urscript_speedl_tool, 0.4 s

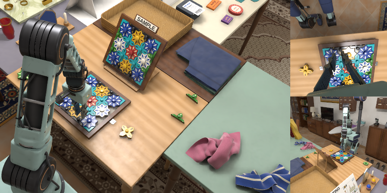R -169 1070 700, 1 100 1, -86 0 50, 20. Base. Camera 1142, 8 80 60, 100 -9 0

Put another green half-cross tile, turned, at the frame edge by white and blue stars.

speedl(in_tool([-0.154, -0.140, -0.032, -0.01, -0.17, 0.05]), a=5)
rq_move(204)
set_base([0.000, 0.000, 0.000])
